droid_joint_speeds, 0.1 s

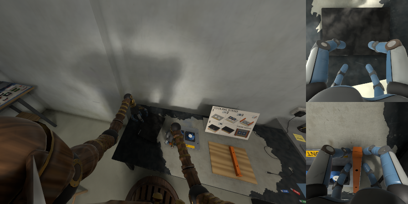R joints -17 5 -4 87 -1 -90 -25, 560 -63 33, 4 0 -100, 69 73 3, 60, tips 0 -40 179, 40 0 179, 1 40 179, -37 -2 177. L joints 29 30 -26 62 37 -97 28, 702 286 113, -9 -41 -91, -82 -48 30, 100, tips 0 60 179, 59 0 179, 0 -59 179, -59 0 179. Torso joints 507. Base. Camera 113 20 1051, 66 15 -73, 23 -97 0

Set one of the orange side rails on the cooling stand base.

[0.00, 0.00, 0.00, 0.08, 0.00, -0.08, 0.00, 0.69, 0.000, 0.000, 0.000, 0.000, 0.000, 0.000, 0.000, 0.000, 0.000, -0.022, 0.014, 0.003, 0.00, 0.00, 0.00, 0.00, 0.00, 0.00, 0.00, 0.49, 0.000, 0.000, 0.000, 0.000, 0.000, 0.000, 0.000, 0.000, 0.000, 0.000, 0.000, 0.000, 0.000, 0.000, 0.000, 0.00]
